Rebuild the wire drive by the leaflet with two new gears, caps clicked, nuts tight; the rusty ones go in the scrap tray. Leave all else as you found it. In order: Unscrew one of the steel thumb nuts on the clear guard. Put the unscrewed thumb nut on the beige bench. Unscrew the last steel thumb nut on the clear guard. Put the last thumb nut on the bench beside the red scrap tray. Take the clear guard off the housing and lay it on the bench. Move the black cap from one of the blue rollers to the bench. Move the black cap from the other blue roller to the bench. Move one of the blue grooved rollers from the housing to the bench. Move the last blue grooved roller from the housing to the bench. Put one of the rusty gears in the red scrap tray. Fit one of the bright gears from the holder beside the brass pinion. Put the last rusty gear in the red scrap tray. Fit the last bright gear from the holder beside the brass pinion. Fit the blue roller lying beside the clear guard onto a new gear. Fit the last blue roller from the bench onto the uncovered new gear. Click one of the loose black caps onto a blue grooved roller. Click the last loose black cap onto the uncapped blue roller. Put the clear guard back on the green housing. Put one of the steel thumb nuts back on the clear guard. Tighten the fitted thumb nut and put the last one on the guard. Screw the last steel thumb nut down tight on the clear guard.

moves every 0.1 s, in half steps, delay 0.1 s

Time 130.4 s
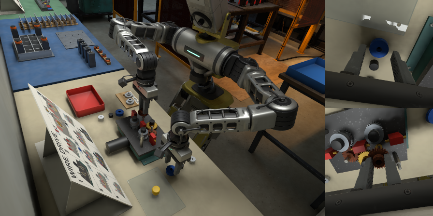C539 R494644423500600500446500584021e463589488 L525669374500600500446500584047e595598375

R431484530
R410496537
R403504540
R402510542
R402512542
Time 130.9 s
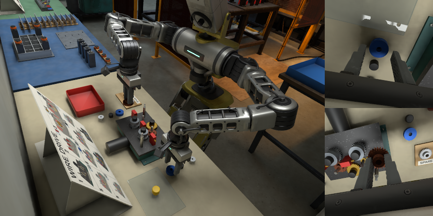C539 R476640430500600500446500584021e455589499 L525669374500600500446500584047e595598375

R400516541
R400518541
R402520542
R402524542
R405530541e489514536
